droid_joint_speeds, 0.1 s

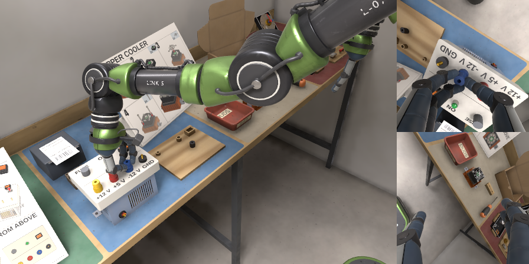R joints -14 -3 117 20 -113 31, 491 -79 217, 57 14 -81, 80 -30 51, 126, tips 0 -75 146, 12 74 147, -12 74 147. L joints 34 41 44 -27 -86 -86, 577 581 142, 13 -18 -98, -57 79 -22, 1, tips 0 9 143, 12 -16 148, -12 -3 143. Torso joints 826. Base. Camera -30 727 703, 66 -41 -63, -57 -82 -7

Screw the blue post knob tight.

[0.00, 0.00, 0.00, 0.00, 0.00, 0.00, 0.00, 0.000, 0.000, 0.000, 0.000, 0.000, 0.000, 0.000, 0.000, 0.000, 0.00, -0.07, 0.15, 0.05, -0.17, 0.25, 0.99, 0.000, 0.056, 0.020, 0.000, -0.081, 0.030, 0.000, -0.010, 0.000, 0.000, 0.000, 0.000, 0.00]
